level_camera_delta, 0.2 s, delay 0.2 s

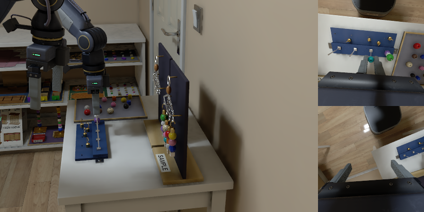R -251 326 855, -12 99 0, 14 2 99, 110. L -196 502 1185, 0 100 0, -17 0 99, 17. Base. Camera 594, 0 38 92, 100 0 0

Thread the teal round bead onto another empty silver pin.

R500500500 L501549500500500500496 B500500500
